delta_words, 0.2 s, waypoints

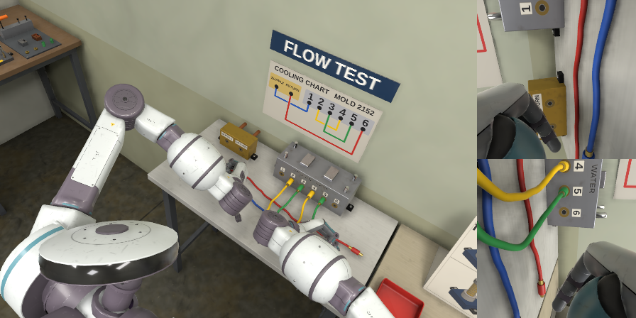R 369 1015 540, 71 53 -47, 58 -6 81, 12, tips 21 35 153, 23 81 155, 9 54 93. L 4 1023 872, -62 48 62, -68 6 -73, 12, tips 21 -35 153, 23 -81 155, 8 -54 93. Base. Camera 1080, 5 74 67, 100 -7 0

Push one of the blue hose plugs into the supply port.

R right 3 down 5 near 10 tipnear 1 cw 5 tipright 1t500500500i500500500m500501499 L left 1 tipaway 0 close 1t501500500i500500500m500500500 B500500500
